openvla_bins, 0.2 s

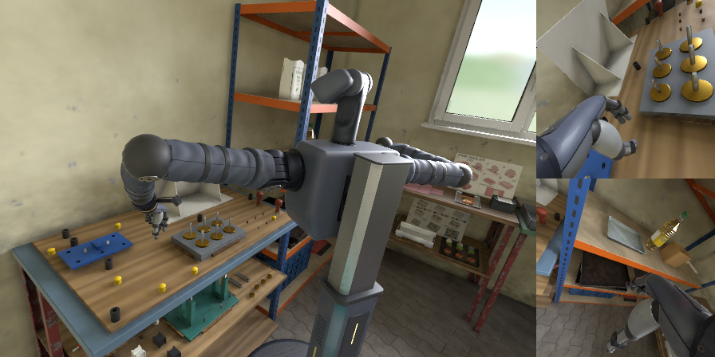R 434 -6 1387, -12 93 33, -46 -35 81, 96, tips 15 -12 123, 21 106 124, 4 106 125, -13 107 122, -28 104 102. L -388 188 982, -12 93 33, 3 34 -94, 36, tips 15 -21 124, 24 -72 126, 7 -72 125, -10 -40 66, -22 -39 60. Base. Camera 632, 12 -94 -33

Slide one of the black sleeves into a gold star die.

128 128 128 128 128 128 255 128 128 128 128 128 128 128 128 128 128 128 128 128 128 128 107 133 100 131 106 120 88 128 129 128 128 126 128 128 128 128 128 128 129 128 128 128 128 128 128
